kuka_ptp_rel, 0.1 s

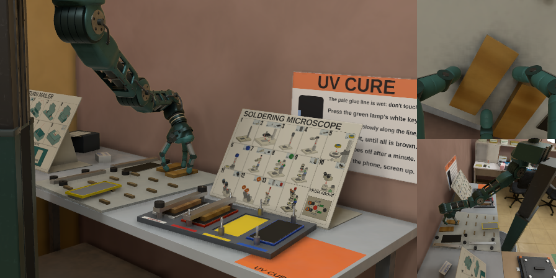R joints -62 49 38 -37 -102 -69, 372 422 34, -1 0 -100, -62 78 0, 76, tips 0 -46 153, 40 23 152, -40 23 152. Torso joints 682. Base. Camera 237 -1385 467, 13 98 -18, 99 -13 2

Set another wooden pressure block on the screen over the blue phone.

PTP_REL {A1 0.05, A2 0.50, A3 -1.88, A4 0.13, A5 1.13, A6 0.78}
GRIP(76.6)
